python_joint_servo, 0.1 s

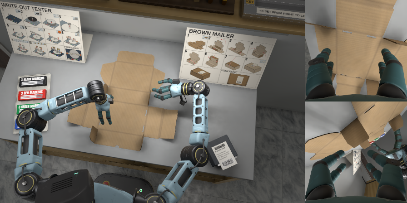R joints 67 33 -53 46 -58 83 39, 617 -164 937, 4 89 -46, -83 29 48, 51, tips 19 -34 131, 19 33 131, -19 33 131, -19 -34 131. L joints 80 27 -75 92 -95 100 73, 477 69 914, -6 -5 -100, 98 16 -6, 112, tips 19 66 131, 19 -66 131, -19 -66 131, -19 66 131. Torso joints 630. Base. Camera 122 -240 2165, 33 7 -94, 17 -99 -2
right.servo_j([1.166, 0.580, -0.918, 0.811, -1.018, 1.457, 0.688])
right.gripper.move(0.051)
right.move_thumb(0.019, -0.034, 0.131)
right.move_index(0.019, 0.033, 0.131)
right.move_middle(-0.019, 0.033, 0.131)
right.move_ring(-0.019, -0.034, 0.131)
left.servo_j([1.397, 0.463, -1.301, 1.601, -1.654, 1.745, 1.281])
left.gripper.move(0.112)
left.move_thumb(0.019, 0.066, 0.131)
left.move_index(0.019, -0.066, 0.131)
left.move_middle(-0.019, -0.066, 0.131)
left.move_ring(-0.019, 0.066, 0.131)
torso.move(0.630)
base.move(0.000, 0.000, 0.000)

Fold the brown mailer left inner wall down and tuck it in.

right.servo_j([1.034, 0.518, -0.869, 0.835, -0.953, 1.255, 0.726])
right.gripper.move(0.052)
right.move_index(0.019, 0.034, 0.131)
right.move_middle(-0.019, 0.034, 0.131)
left.servo_j([1.359, 0.229, -1.420, 1.459, -1.796, 1.649, 1.213])
